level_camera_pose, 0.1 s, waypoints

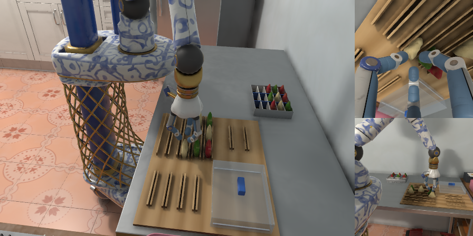R 36 548 651, 1 100 -1, 98 0 19, 21, tips 0 -19 146, 16 9 146, -16 9 146. Base. Camera 629, 1 60 80, 100 -2 0
R509637413501600499598500519021t500500500i500500500m500500500 B500500500

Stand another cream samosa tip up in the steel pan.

R509640413500600499598500517021t500501500
